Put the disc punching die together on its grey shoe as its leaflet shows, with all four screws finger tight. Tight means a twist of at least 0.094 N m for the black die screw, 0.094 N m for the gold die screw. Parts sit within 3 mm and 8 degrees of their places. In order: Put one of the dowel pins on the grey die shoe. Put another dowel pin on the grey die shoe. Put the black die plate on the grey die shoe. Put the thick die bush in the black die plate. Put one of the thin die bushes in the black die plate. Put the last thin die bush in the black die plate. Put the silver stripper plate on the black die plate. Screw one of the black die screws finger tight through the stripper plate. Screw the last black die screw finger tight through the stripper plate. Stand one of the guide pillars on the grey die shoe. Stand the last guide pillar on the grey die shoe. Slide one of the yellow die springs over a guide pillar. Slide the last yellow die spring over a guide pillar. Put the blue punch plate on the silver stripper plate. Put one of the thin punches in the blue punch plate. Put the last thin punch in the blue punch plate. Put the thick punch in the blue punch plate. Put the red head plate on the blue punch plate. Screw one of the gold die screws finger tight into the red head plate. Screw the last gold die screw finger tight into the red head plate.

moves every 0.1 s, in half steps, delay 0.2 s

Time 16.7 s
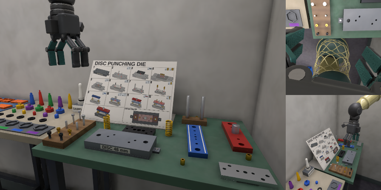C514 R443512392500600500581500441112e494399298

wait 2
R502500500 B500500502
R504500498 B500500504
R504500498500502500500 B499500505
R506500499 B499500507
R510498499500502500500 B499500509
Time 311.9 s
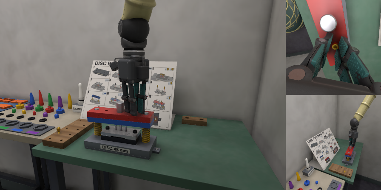C514 R494543382499600498557502582019e522388319

R500500500502388500500e576556466
R498498500502388500500
R498500500500390502500
R500500500500388502500e559554478
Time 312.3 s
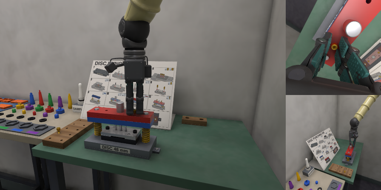C514 R494543382499600499477501597019e539400311

R502502500502392500500
R502504500502392502500e544550483
R498500500500392502500e542550482
R498498500500394500500
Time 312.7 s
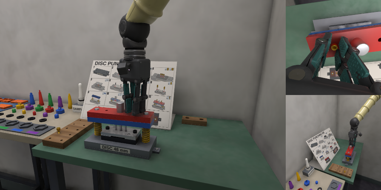C514 R495544382499600499413500550019e550410307

R500498500500412500500e525534491
R498500500500432500481
R498500500500462500500
R498500500500486500500
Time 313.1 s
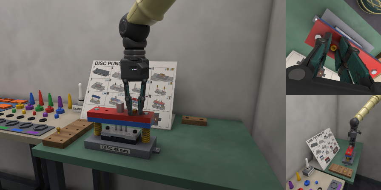C514 R494543382499600498400499490019e555417305

hold
hold
hold
R500498500500524500500
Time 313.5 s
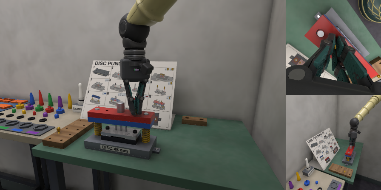C514 R494544382499600498402499479005e556418305

R500498500500550500500
R498500500500576500500e481476506
R498500500498596498500
R498500500498604498500e468460515
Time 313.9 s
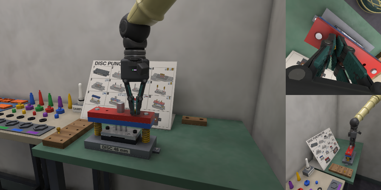C514 R495543382499600498400499504004e554416305

R498500500498606498500
R498500500500610498500
R498500500500610498500e451450521
R498500500498612498500
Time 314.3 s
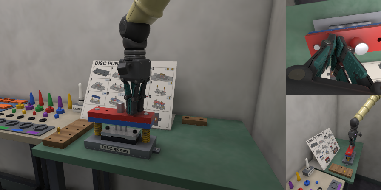C514 R495543382499600498432500573004e548408308

R498500500498612500500
R496502500498612498500e430446531
R496502500498612498500
R498502500498612498500
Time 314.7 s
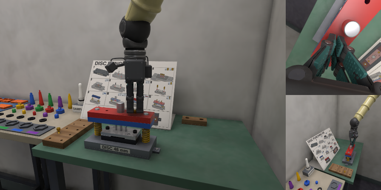C514 R495543382499600499520501598004e532394314

R498502500498612498500
R498502500498612498500
R498502498498612498500e411464541
R498504498496612498500
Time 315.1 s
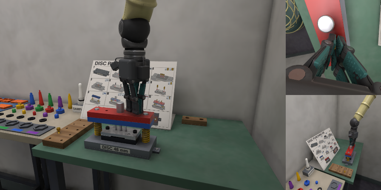C514 R495543382499600499581501559004e519386320

R496504498496612498500
R496504498496612498500
R496504498496610498500
R496504498496612500500
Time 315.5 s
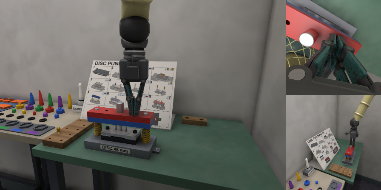C514 R495543382499600499598500480003e500379328

R496504498498612500500e434496529
R496504498498614498500
R496504498496612498500
R496506498496610500500e436504531
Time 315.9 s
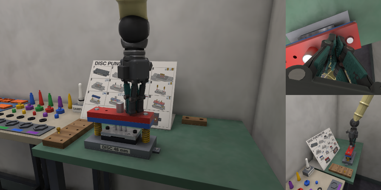C514 R495543382499600499540500408004e480376335

R496506498498612500500e441506528
R496506498498612500500
R494506497496610500500e434512533
R494506497496612498500
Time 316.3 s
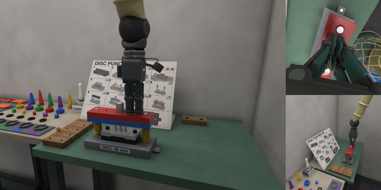C514 R495543382499600499459499409004e467376341

R494506499496612498500
R496506498496610500500e426522534
R496506498496612500500
R496508498496612500500
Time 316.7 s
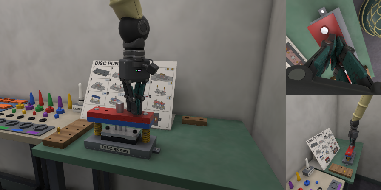C514 R495543382500600499408499460003e454378346

R496508498496610498500
R496508498496594498500
R496508498496568500513
R496508498498540500500
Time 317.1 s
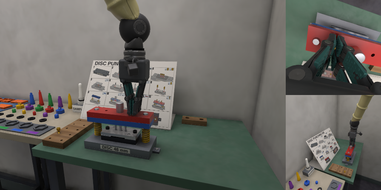C514 R495543382499600499408500540003e437384353

hold
hold
R498506500498498502500
hold
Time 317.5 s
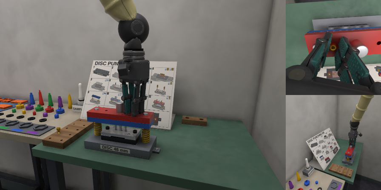C514 R495543382500600499421500562019e429388356

hold
R498506498500474502500e529490495
R498506498500446502500
R498504500500416504500e573470478
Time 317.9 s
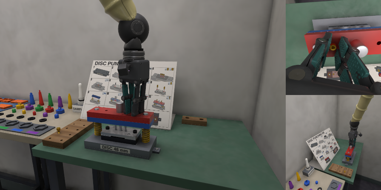C514 R495543382500600499420501560019e428388356

R496504502500394504500
R498504502500384504500
R498504500502382504500
R496504502502380504500
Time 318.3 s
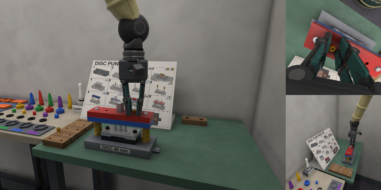C514 R495543382500600498400500499019e441382351

R498502502502382504500e590482470
R498502500500382504500
R498502500500380502500
R498502500502384502500e578494470
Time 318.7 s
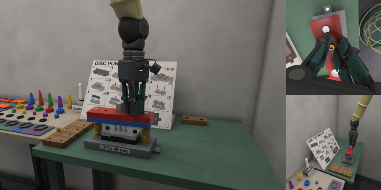C514 R495543382500600498437499423018e458377345

R498502500502382502500
R500500500500384502500
R500500500500386502500
R498500502500384502500
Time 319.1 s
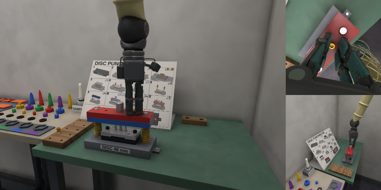C514 R495543382500600498530499405019e477376337

R502500502502382502500e582510469
R504502502502384502500
R502500500502386502500
R498498500500386502500
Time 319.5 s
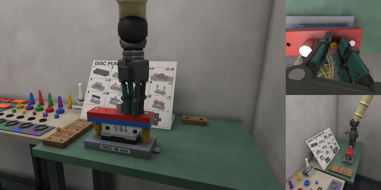C514 R494543382500600499588500452019e489377332

R498498500500384502500
R502500500502386502500e592534464
R502500500502384502500
R500498500502384500500e595548462
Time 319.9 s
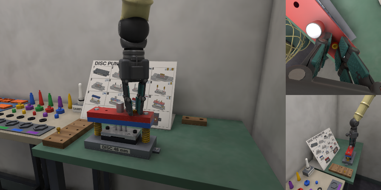C514 R494543382499600498593501536019e507381325

R500500502502384500500
R500502502502386502500
R500500500500384502500e580558466
R500498500500388502500
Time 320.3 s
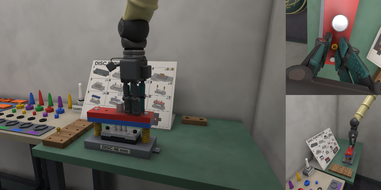C514 R494543382499600499532502595019e527391316

R498498500502388502500e561556474
R498500500502388500500e555554476
R502502500502390500500
R502504502500390502500
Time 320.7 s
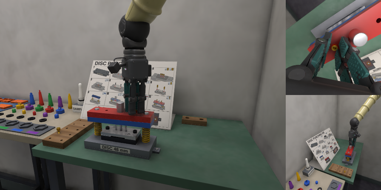C514 R494543382499600499450501587019e543403310

R500500502500394502500e540546486
R496498500500408500500
R498498498500426500481
R498500500500454500500e517520492
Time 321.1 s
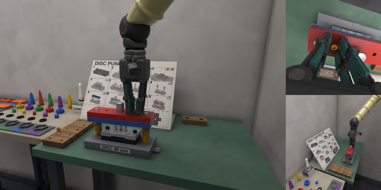C514 R495543382499600498403500525019e552413306

R498500500500480502500
hold
hold
hold
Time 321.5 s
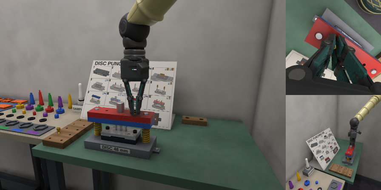C514 R494543382499600498400499496004e555418304

R500500500500526498500
R500500500500552498500
R498500500500578498500
R498502498500596498500e470462513
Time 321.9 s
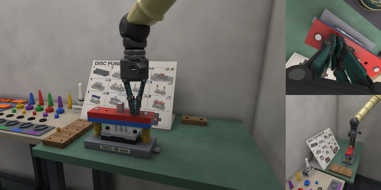C514 R494543382499600498401499514003e554416305

R498502498498608498500
R498502500498610500500
R498502500498612500500e451452521
R498502498498610498500
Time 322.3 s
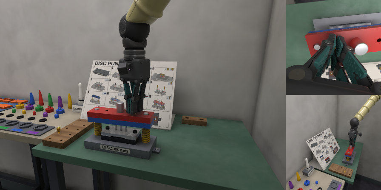C514 R494543382499600499439500579003e546406308

R498502498498610498500e441448528
R498502500498614498500
R498502500498616498500
R496504498498616498500e413446537
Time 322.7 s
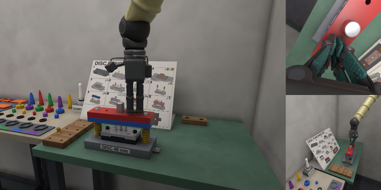C514 R495543382499600499507501600003e538398312

R496504498498618498500
R496504498498616498500
R496504500496618498500
R496504500496616498500e411468543
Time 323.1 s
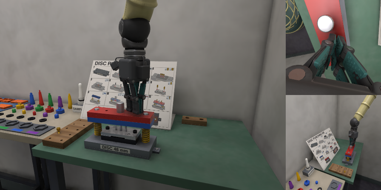C514 R495543382499600499587501549003e515384321

R496506498498616498500
R496506498498616498500
R496506498498616498500
R496506498496616498500
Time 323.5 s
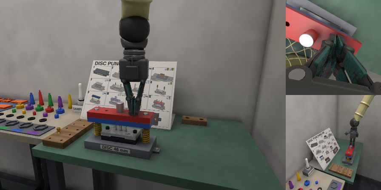C514 R495543382499600499594500465003e496378329

R496506498496616500500
R496506498498618500500
R496506498498618500500e436502531
R496506498496616498500
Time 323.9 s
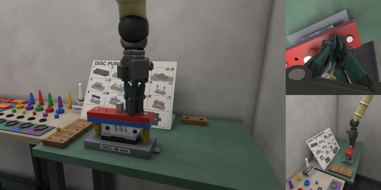C514 R495543382499600499534499406003e480375336

R496506498496616498500e432506533
R496506500496616498500
R496508498498616498500
R494508497498616498500
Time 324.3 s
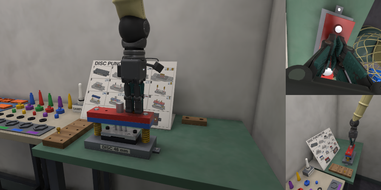C514 R495543382499600499459498409003e469376340

R494508497496616498500
R494508497496614500500
R496508500496616500500e417530537
R496508498496616500500e413538539
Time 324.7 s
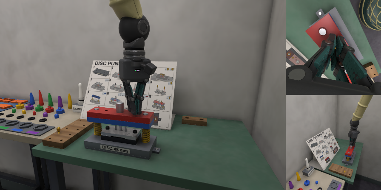C514 R495543382499600499401499483003e449379348

R496508498496602498500e419538537
R496508500496578498500e434534531
R496508500498548500500e459526522
Re483514512
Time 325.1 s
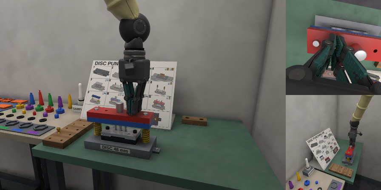C514 R495543382499600499413500549003e436384353

hold
hold
R500500500500500500500
hold
hold
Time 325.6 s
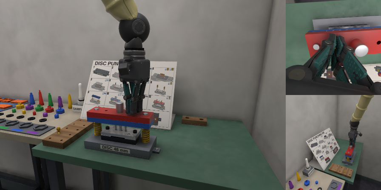C514 R495542382499600499421500562003e430387355

hold
hold
R500500500500500500513
hold
hold
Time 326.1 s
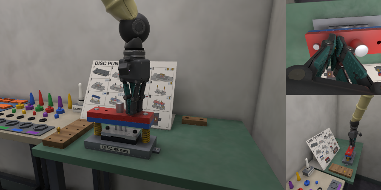C514 R495542382499600499421500562003e430387355

hold
R498502500500488500500
R496504500500466502500
R496506498500438502500
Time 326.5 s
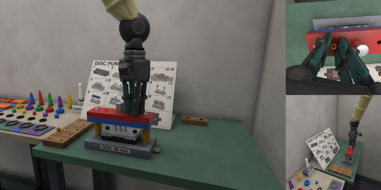C514 R495543382499600499421500562019e431387355

R498506500500408502500
R496504500500388502500
R498504502502384502500
R498504502502384504500e596474466
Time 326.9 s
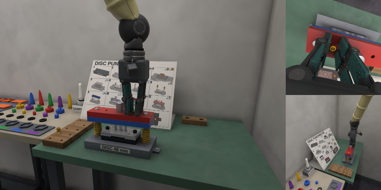C514 R495543382500600498401500512019e443381351

R498502502502382504500
R498502500502382504500
R498502500500382502500
R500502500500384502500
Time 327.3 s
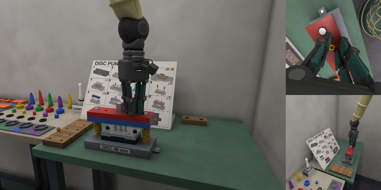C514 R495543382500600498420499440019e457377345

R500502502502382502500
R498502502502384504500e580498470
R498500500502384504500
R496500500502384502500
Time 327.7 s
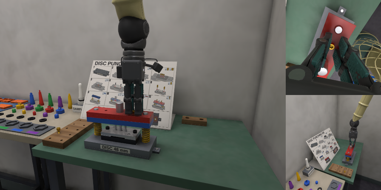C514 R495543382500600498495498400018e472376339

R498502500502382502500
R502506502500382502500e581514475
R504502500500382502500
R500498500502384502500
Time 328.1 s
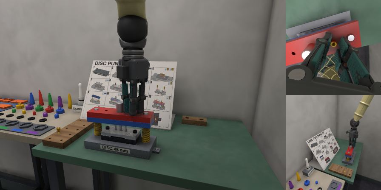C514 R494543382499600499573500431019e487376333

R498498502502386502500e586524465
R500500502502384500500
R502500500502384500500e595538462
R500498498500386502500
